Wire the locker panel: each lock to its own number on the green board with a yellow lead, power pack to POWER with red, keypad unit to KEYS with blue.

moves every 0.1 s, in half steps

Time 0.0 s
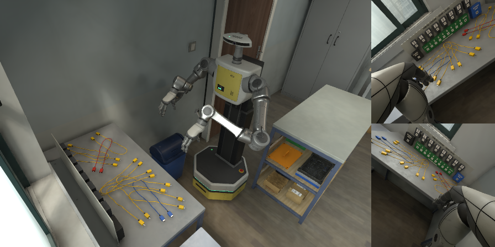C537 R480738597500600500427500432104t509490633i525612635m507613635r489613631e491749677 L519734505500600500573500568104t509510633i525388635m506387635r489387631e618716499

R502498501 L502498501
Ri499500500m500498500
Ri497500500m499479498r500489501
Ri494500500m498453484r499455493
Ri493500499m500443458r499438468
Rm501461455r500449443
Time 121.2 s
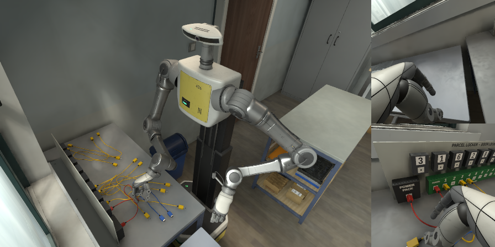C537 R455764426508587451400507497017t515527634i517574635m506547580r489544571e457725537 L546757402483598506530500595018t515473635i516425636m507453580r489457572e646685441

R566496496499460504500e483496510
R568496497499460504500e482496508
R568498497497460501500
R566498496497460501500
R566496496497460503500
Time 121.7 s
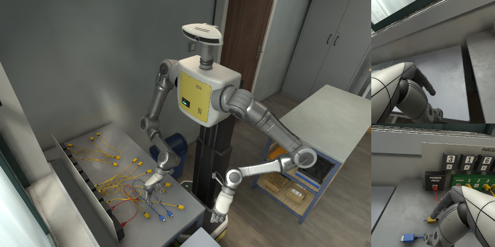C537 R475764425523587456409503459017t515527634i517574635m506547580r489544571e453724539 L546757402483598506530500595018t515473635i516425636m507453580r489457572e646685441

R567498494497460503500e480490492
R564508496497462503500e480490490
R558522495497466501500e487492490
R537538500498478499500e498498495
R514546501498490499500e506502500
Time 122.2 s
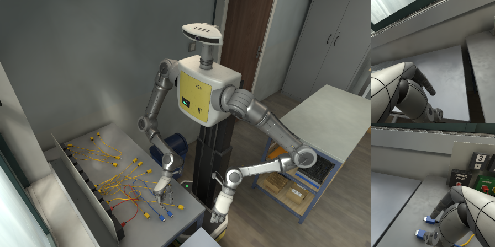C537 R489770424532587462424500435017t515527634i517574635m506547580r489544571e450722537 L546757402483598506530500595018t515473635i516425636m507453580r489457572e646685441

R501532503e506504502
hold
hold
hold
R510520491t500501500i500499500
R518540481500498500500t501509498i501491498m500500499r500500499
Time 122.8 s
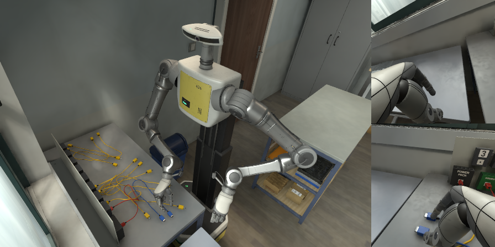C537 R489774423532587462424500435017t515527634i517574635m506547580r489544571e452723537 L546757402483598505530500595018t515473635i516425636m507453580r489457572e646685441

R518546481500496500500t500501500i500499500m500500501r500500501
R512536487t500506499i500494499m501500500r500499500e516500483
R506520496t499497501i499503501m500500501r500500501
hold
R499500504
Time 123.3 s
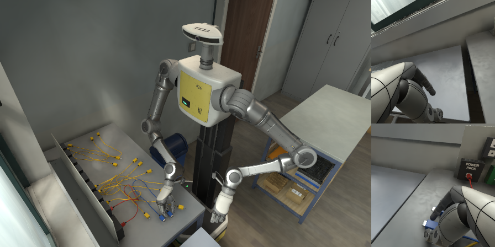C537 R492782419533587463425500434010t516533633i517570635m507547580r489543571e456724533 L546757402483598506530500595018t515473635i516425636m507453580r489457572e646685441

Rt499495501
Rt500498501i500498500
Rt500502501i500495500
Rt500503501i500495500
Rt500504500i500495500
Rt501505500i501495500
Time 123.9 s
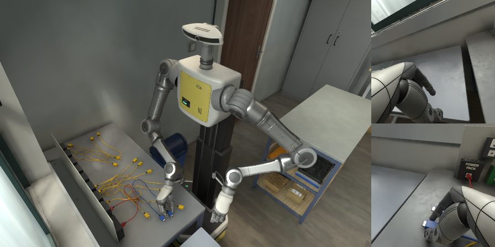C537 R492782420533587463425500434007t516533635i517567636m507547580r489544572e456724533 L546757402483598505530500595018t515473635i516425636m507453580r489457572e646685441

Rt501506500i501494500
Rt501508498i501493498r500500499
Rt502520493i503481493m500500497r500500497
Rt503532486i505471486r500500497
Rt504534484i506469484m500500496r500500497
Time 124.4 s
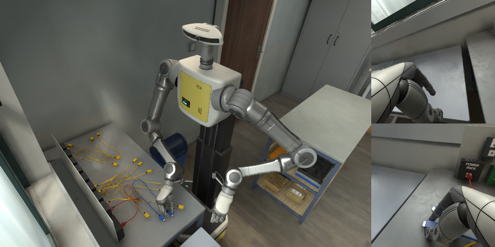C537 R493782420533587463425500434003t516536634i518564636m507547578r489544569e456724533 L546757402483598505530500595018t515473635i516425636m507453580r489457572e646685441

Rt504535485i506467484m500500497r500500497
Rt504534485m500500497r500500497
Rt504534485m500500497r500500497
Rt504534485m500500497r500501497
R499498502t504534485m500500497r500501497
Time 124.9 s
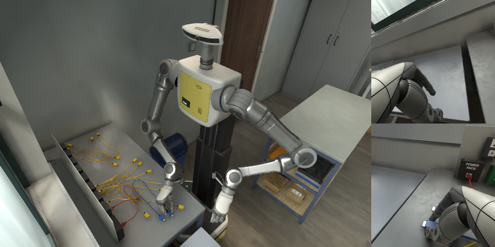C537 R492782420533587463425500434003t516536634i517563636m507547573r489544564e456724533 L546757402483598505530500595018t515473635i516425636m507453580r489457572e646685441

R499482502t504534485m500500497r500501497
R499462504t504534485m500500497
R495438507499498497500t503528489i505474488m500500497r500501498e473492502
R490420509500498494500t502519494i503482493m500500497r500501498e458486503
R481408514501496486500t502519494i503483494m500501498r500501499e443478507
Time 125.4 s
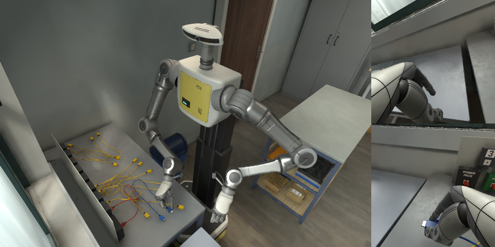C537 R491770420535586463426502433004t516536634i517564636m507548569r489546560e451722534 L546757402483598506530500595018t515473635i516425636m507453580r489457572e646685441

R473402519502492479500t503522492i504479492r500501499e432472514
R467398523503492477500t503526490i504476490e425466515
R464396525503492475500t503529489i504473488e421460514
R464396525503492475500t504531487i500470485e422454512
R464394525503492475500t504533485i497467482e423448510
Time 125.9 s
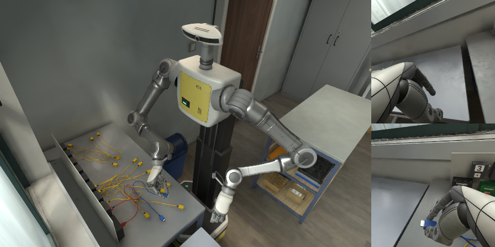C537 R484744426554578467432517429003t516537634i521564636m507548568r489547560e432713538 L546757402483598506530500595018t515473635i516425636m507453580r489457572e646685441

R466394525503492475500t505534485r500500501e425444509
R466396525506494474500t505534485i505467483e425440509
R464396525506494474500t505534484e428436508
R464396525505494476500t506534484e432434509
R465400523505494476500t506534485e436432509
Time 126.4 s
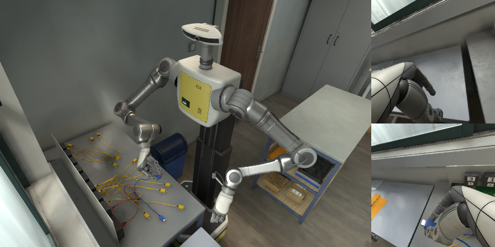C537 R476717432571565473441534427003t516537634i518564636m507548568r489547560e414698541 L546757402483598506530500595018t515473635i516425636m507453580r489457572e646685441

R466402521506496479500t506534485e441430509
R467406519506496481500t506534485e448428507
R469410518507498483500e451430509
R469416518507498483500
R470418516507498483500t505531487i505470486
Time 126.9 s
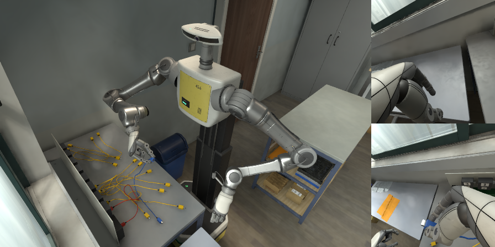C537 R469695436581555478449546428003t516536634i518564636m507548567r489547560e401681543 L546757402483598506530500595018t515473635i516425636m507453580r489457572e646685441

R471420514506498485500t506534485i506467483
R471422512505498487500t506534485
R471426512505498487500t506531487i506470486
R471428512505498487500t505528489i505473488r500500499
R473428513505500487500t505525491i505476490
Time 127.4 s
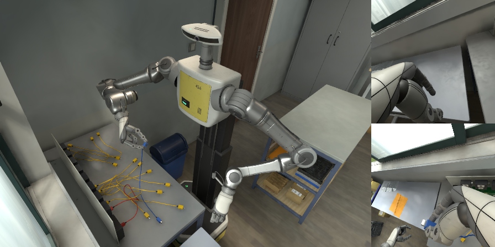C537 R460673439588544482457557430004t516536634i517564636m507548567r489547560e394665546 L546757402483598506530500595018t515473635i516425636m507453580r489457572e646685441

R473428513505500487500t504516495i503484494
R473428513507500488500
R473428513506498490500i503484494
R473428513506498490500t504517495
R476428512506500490500
